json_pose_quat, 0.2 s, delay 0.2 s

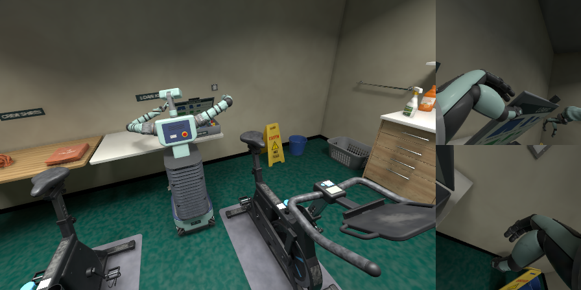R 502 -613 202, 12 -4 -99, 93 -34 12, 44, tips 13 11 105, 18 67 105, 3 67 105. L 474 -40 364, -17 -98 -12, -79 21 -57, 21, tips 13 -22 105, 18 -56 106, 3 -56 105. Base. Camera -1497 46 822, 86 -23 -46, -30 -95 -8
{"right": {"position": [0.502, -0.613, 0.202], "rotation": [0.051, 0.818, 0.572, 0.035], "gripper": 0.044, "thumb": [0.013, 0.011, 0.105], "index": [0.018, 0.067, 0.105], "middle": [0.003, 0.067, 0.105]}, "left": {"position": [0.474, -0.040, 0.364], "rotation": [0.355, 0.288, -0.692, 0.558], "gripper": 0.021, "thumb": [0.013, -0.022, 0.105], "index": [0.018, -0.056, 0.106], "middle": [0.003, -0.056, 0.105]}, "base": [0.000, 0.000, 0.000]}

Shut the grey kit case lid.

{"right": {"thumb": [0.013, 0.010, 0.105], "index": [0.018, 0.068, 0.105], "middle": [0.003, 0.068, 0.105]}, "left": {"position": [0.435, -0.040, 0.331], "rotation": [0.309, 0.228, -0.744, 0.546], "gripper": 0.020, "thumb": [0.013, -0.024, 0.104], "index": [0.018, -0.056, 0.105]}}
